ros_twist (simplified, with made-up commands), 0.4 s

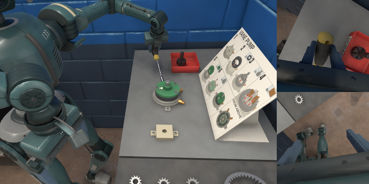R 365 -210 245, 0 0 -100, 0 -100 0, 110. L 331 513 132, -22 36 -90, 85 53 1, 33. Base. Camera 618 -360 636, -31 69 -66, 93 37 -6

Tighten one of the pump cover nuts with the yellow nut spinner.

right_twist: {linear: {x: 0.000, y: 0.000, z: 0.000}, angular: {x: 0.00, y: 0.00, z: 0.00}}
right_gripper: {position: 0.110}
left_twist: {linear: {x: 0.031, y: -0.043, z: 0.023}, angular: {x: 0.04, y: 0.02, z: 0.03}}
left_gripper: {position: 0.000}
cmd_vel: {linear: {x: 0.000, y: 0.000}, angular: {z: 0.000}}
